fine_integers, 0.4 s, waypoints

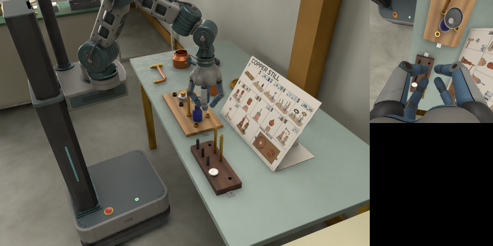R 347 -428 921, 1 0 -100, 80 -60 0, 27, tips 0 -23 158, 23 0 157, 0 23 158, -23 0 158. Base. Camera -124 -1236 1534, 34 72 -60, 89 -46 -4
34694,-42835,92141,-28103,-14022,-96,2682,0,-2315,15764,2284,0,15744,0,2267,15767,-2305,0,15752,0,0,0

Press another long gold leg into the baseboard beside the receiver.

33743,-50535,91256,-28654,-12993,21,2698,0,-2308,15767,2272,0,15747,0,2256,15771,-2320,0,15766,3,0,0
